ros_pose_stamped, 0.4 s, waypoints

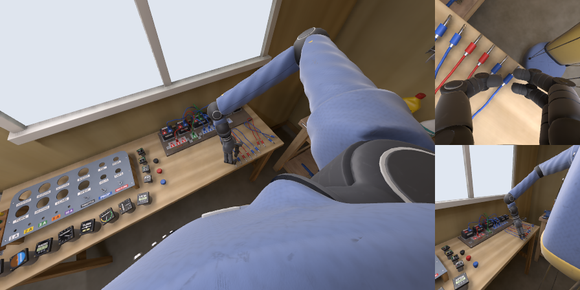R 474 -309 43, -33 -21 -92, -64 77 5, 16, tips 0 -20 159, 15 19 160, -15 18 160. Base. Head -24 57. Camera 122 -35 865, 50 -22 -84, -40 -92 0
pose: {position: {x: 0.4742, y: -0.3087, z: 0.0433}, orientation: {x: 0.337, y: -0.920, z: 0.042, w: 0.194}}
gripper: {position: 0.0159}
thumb: {thumb_x: 0.0000, thumb_y: -0.0199, thumb_z: 0.1588}
index: {index_x: 0.0152, index_y: 0.0188, index_z: 0.1603}
middle: {middle_x: -0.0152, middle_y: 0.0182, middle_z: 0.1596}
base: {forward: 0.0000, left: 0.0000, turn_left: 0.000}
head: {pan: -0.411, tilt: 0.988}

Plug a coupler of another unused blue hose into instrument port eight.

pose: {position: {x: 0.4742, y: -0.3087, z: 0.0293}, orientation: {x: 0.337, y: -0.920, z: 0.042, w: 0.194}}
gripper: {position: 0.0165}
thumb: {thumb_x: 0.0000, thumb_y: -0.0212, thumb_z: 0.1594}
index: {index_x: 0.0152, index_y: 0.0187, index_z: 0.1603}
middle: {middle_x: -0.0152, middle_y: 0.0190, middle_z: 0.1598}
base: {forward: 0.0000, left: 0.0000, turn_left: -0.001}
head: {pan: -0.409, tilt: 0.987}
